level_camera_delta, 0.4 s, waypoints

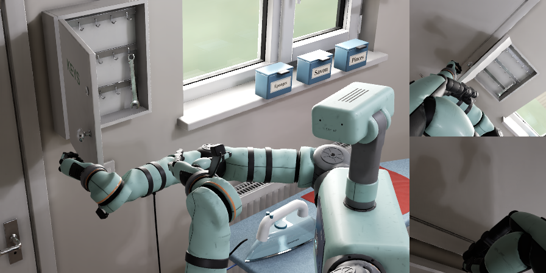R -315 773 1401, -9 17 98, -94 -34 -2, 0, tips 12 33 105, 18 41 105, 3 41 105. L -1 592 1094, 40 4 91, 90 -21 -38, 81, tips 13 10 103, 18 -89 104, 3 -89 105. Camera 2167, 0 45 89, 100 0 0

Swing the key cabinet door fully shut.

R557501530500494500501t501504499i500499500m500500499 L500500501500500500500
